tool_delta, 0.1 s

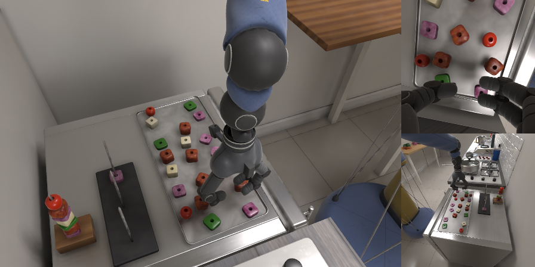R 64 632 390, -1 100 -1, 86 1 51, 33, tips 0 -29 159, 15 27 160, -15 27 160. Camera 1548, -1 74 67, 100 1 0

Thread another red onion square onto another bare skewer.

R474526503499500497501t500500500i500500500m500500500
